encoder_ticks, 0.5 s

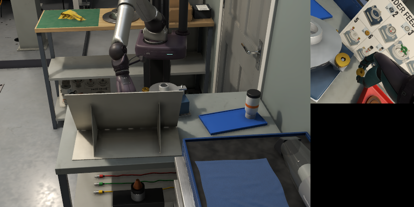R joints 22 48 18 73 17 31 -50, 706 -53 69, 0 0 -100, 91 42 0, 23, tips 15 26 124, 24 63 125, 6 64 125, -10 41 58, -21 40 53. Torso joints 644. Base. Camera 2093 168 958, -84 -7 -53, -8 100 0
2302,2591,2252,2880,2237,2406,1477,23,15,26,124,24,63,125,6,64,125,-10,41,58,-21,40,53,644,0,0,2048

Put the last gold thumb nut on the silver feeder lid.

2300,2552,2352,2773,2213,2662,1340,7,16,43,120,23,56,123,6,56,123,-11,42,56,-22,42,51,644,0,0,2048
